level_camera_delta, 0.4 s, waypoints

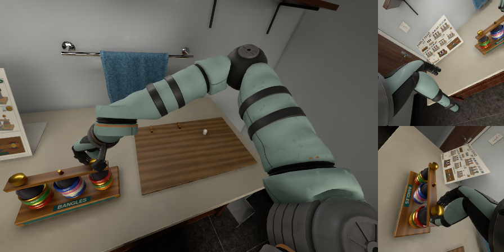R -212 384 238, 0 100 0, -97 0 22, 30, tips 13 18 105, 18 60 105, 4 61 106. L -454 217 -146, 0 100 0, 59 0 -81, 81, tips 13 10 103, 18 -89 104, 3 -90 105. Base. Head -37 31. Camera 522, 9 66 75, 99 -14 0

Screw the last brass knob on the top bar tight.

R500501501500500500487t500506500i500495500m500494500 L500500500500500500500 B500500500 E500500
